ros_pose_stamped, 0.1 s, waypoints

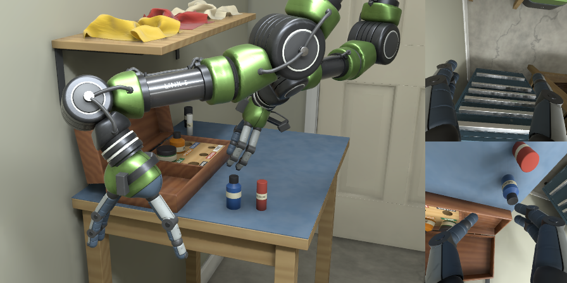R 411 148 115, 40 17 -90, -40 91 0, 64, tips 0 -41 145, 12 40 147, -12 40 147. L 443 594 125, 0 0 -100, -100 0 0, 126, tips 0 75 145, 12 -74 147, -12 -74 147. Base. Camera 92 1270 559, 30 -90 -33, -95 -31 0
right_pose: {position: {x: 0.4114, y: 0.1482, z: 0.1155}, orientation: {x: -0.201, y: 0.953, z: 0.045, w: 0.222}}
right_gripper: {position: 0.0636}
right_thumb: {thumb_x: 0.0000, thumb_y: -0.0410, thumb_z: 0.1450}
right_index: {index_x: 0.0115, index_y: 0.0396, index_z: 0.1466}
right_middle: {middle_x: -0.0115, middle_y: 0.0397, middle_z: 0.1466}
left_pose: {position: {x: 0.4427, y: 0.5938, z: 0.1247}, orientation: {x: 0.707, y: -0.707, z: 0.000, w: 0.001}}
left_gripper: {position: 0.1261}
left_thumb: {thumb_x: 0.0000, thumb_y: 0.0752, thumb_z: 0.1454}
left_index: {index_x: 0.0115, index_y: -0.0741, index_z: 0.1465}
left_middle: {middle_x: -0.0115, middle_y: -0.0741, middle_z: 0.1465}
base: {forward: 0.0000, left: 0.0000, turn_left: 0.000}

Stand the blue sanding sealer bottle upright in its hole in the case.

right_pose: {position: {x: 0.3848, y: 0.1752, z: 0.1119}, orientation: {x: -0.176, y: 0.958, z: 0.041, w: 0.222}}
right_gripper: {position: 0.0633}
right_thumb: {thumb_x: 0.0000, thumb_y: -0.0405, thumb_z: 0.1451}
right_index: {index_x: 0.0115, index_y: 0.0397, index_z: 0.1466}
right_middle: {middle_x: -0.0115, middle_y: 0.0401, middle_z: 0.1467}
left_pose: {position: {x: 0.4427, y: 0.5938, z: 0.1245}, orientation: {x: 0.707, y: -0.707, z: 0.000, w: 0.000}}
